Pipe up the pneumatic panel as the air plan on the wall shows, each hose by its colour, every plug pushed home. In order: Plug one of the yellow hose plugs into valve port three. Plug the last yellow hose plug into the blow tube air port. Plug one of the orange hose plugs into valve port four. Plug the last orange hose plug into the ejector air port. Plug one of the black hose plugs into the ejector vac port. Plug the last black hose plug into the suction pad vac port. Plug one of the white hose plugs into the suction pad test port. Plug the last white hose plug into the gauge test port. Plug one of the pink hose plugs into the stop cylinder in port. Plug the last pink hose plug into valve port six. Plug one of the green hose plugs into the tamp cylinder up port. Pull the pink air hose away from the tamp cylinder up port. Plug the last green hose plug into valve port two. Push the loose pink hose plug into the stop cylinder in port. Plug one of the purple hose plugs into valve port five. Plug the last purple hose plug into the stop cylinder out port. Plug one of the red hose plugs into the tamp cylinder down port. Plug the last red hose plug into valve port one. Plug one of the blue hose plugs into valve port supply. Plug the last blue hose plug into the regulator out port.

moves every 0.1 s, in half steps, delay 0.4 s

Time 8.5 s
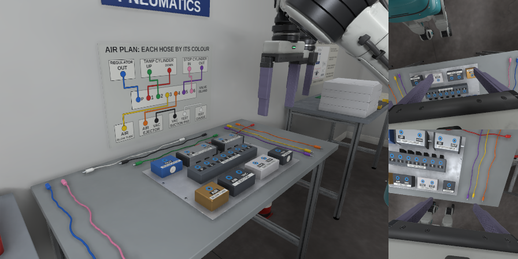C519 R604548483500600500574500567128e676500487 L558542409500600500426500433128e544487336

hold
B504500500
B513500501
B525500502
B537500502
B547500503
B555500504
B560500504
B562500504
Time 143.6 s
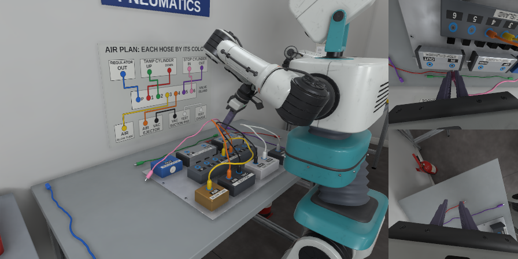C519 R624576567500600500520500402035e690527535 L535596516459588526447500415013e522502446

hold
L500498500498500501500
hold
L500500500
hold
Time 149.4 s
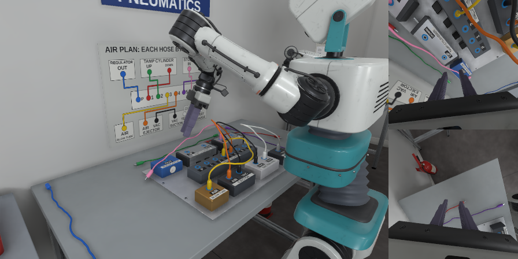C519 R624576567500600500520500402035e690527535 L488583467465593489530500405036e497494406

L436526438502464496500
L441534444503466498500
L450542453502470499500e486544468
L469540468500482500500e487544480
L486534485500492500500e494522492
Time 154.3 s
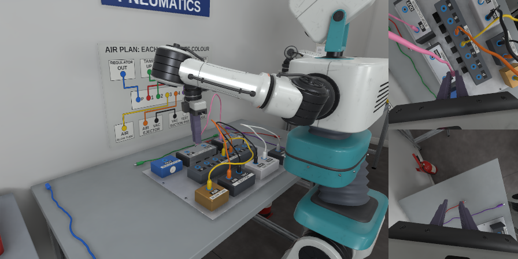C519 R624576567500600500520500402035e690526535 L511591476514599506535500406013e488513399

L606496545510510467500e508532541
L606502541509506468500e510534540
L595516534507500472500e507542530
L579530528506498475500e506544521
L546536515504498485500
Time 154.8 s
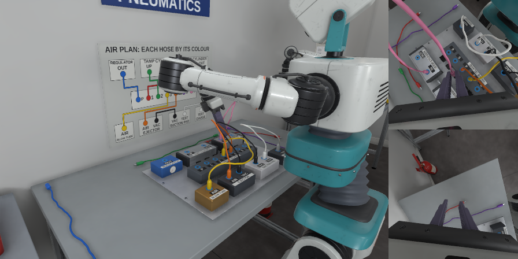C519 R624576567500600500520500402035e690527535 L541589490544589510522500402013e490521411

L514534505
L502524499
L499512498
hold
hold
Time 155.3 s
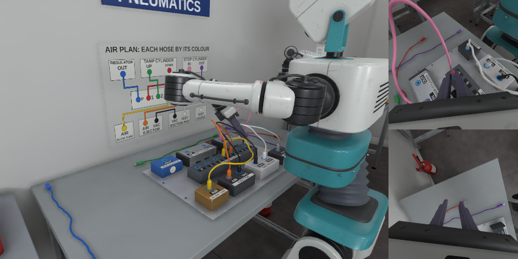C519 R624576567500600500520500402035e690527535 L558596496558580513522500403013e492530418

hold
hold
hold
hold
hold
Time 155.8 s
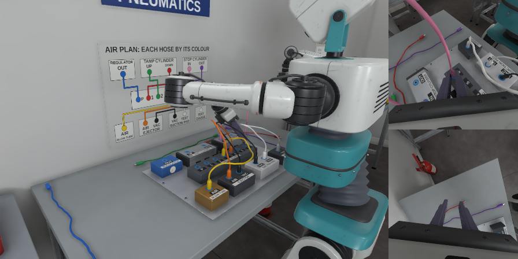C519 R624576567500600500520500402035e690527535 L558598495558580513522500403013e492531417

hold
hold
hold
hold
hold
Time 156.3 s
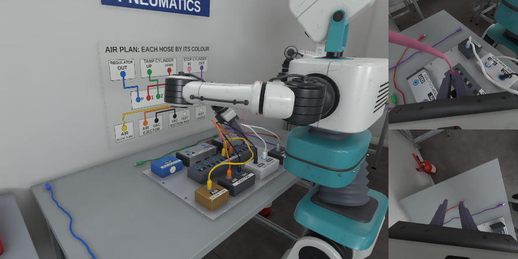C519 R624576567500600500520500402035e690527535 L558598495558580513522500403013e492531417

hold
hold
hold
hold
hold
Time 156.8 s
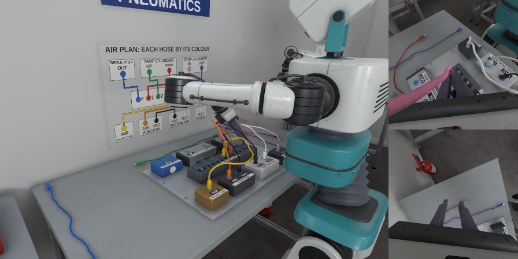C519 R624576567500600500520500402035e690527535 L558598495558580513522500403013e492531417

hold
hold
hold
hold
hold
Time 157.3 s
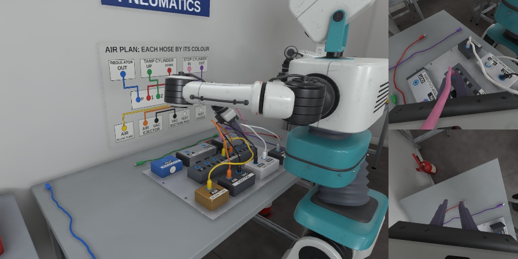C519 R624576567500600500520500402035e690527535 L558598495558580513522500403013e492531417

L501506502
L504510502
L503512500
L500512500
L500510500
L500508500
L500508500
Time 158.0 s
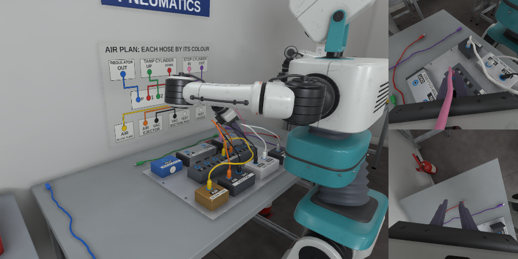C519 R624576567500600500520500402035e690527535 L558599496558580513522500403013e492532418

hold
hold
L500514500
L500522500
L501528502
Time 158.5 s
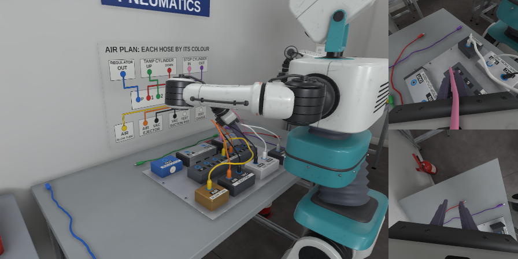C519 R624576566500600500520500402035e690527535 L558601496558580513522500403013e492533418

L501532502
L500532500
L500526500
hold
hold
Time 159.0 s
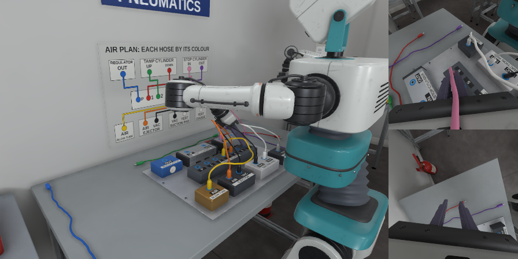C519 R624576566500600500520500402035e690527535 L558603496559580513522500402013e492535418

L500516500
L500508500
L501502502
L501498502501500502514
hold
L501498502500500500500
L500498500
